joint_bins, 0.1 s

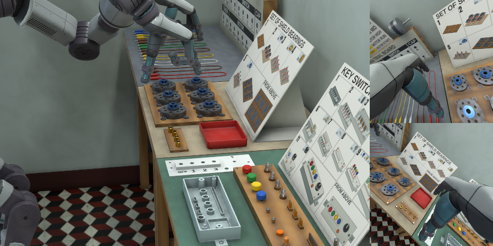R joints 36 147 -43 135 32 1 96, 471 -509 205, 0 0 -100, 100 0 0, 85, tips 21 -14 152, 22 129 153, 9 55 93. L joints 79 13 -44 116 19 -115 51, 692 -43 148, 0 0 -100, -100 0 0, 86, tips 21 14 152, 22 -129 153, 8 -55 93. Torso joints 388. Base. Camera -86 -1876 707, 36 84 -40, 92 -40 -1

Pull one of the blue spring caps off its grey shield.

126 126 131 127 125 130 125 174 128 129 128 127 121 130 128 128 128 127 130 129 127 134 136 119 175 128 127 128 127 135 130 128 128 128 128 128 128 128
